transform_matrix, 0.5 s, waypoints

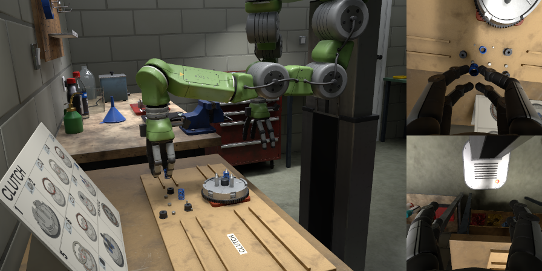R 150 -121 56, 0 0 -100, 0 100 0, 126, tips 18 -74 147, 18 74 147, -18 74 147, -18 -74 147. L 599 123 96, 0 0 -100, 0 100 0, 14, tips 18 14 146, 18 -16 147, -18 -8 145, -18 10 145. Base. Camera 819 993 430, -36 -90 -26, -92 38 -4
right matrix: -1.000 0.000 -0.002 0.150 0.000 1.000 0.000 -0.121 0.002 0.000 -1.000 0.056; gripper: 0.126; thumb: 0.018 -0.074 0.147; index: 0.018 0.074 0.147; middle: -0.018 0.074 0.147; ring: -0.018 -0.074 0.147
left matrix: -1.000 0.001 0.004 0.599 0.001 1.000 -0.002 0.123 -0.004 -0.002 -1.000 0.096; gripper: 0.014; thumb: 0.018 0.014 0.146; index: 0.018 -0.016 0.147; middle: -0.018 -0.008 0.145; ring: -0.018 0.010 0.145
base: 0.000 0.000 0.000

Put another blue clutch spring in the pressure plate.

right matrix: -1.000 0.001 -0.001 0.150 0.001 1.000 -0.001 -0.121 0.001 -0.001 -1.000 0.056
left matrix: -1.000 0.006 -0.002 0.502 0.006 1.000 0.000 0.169 0.002 0.000 -1.000 0.129; gripper: 0.000; thumb: 0.018 0.010 0.145; index: 0.018 -0.011 0.145; middle: -0.018 -0.009 0.145
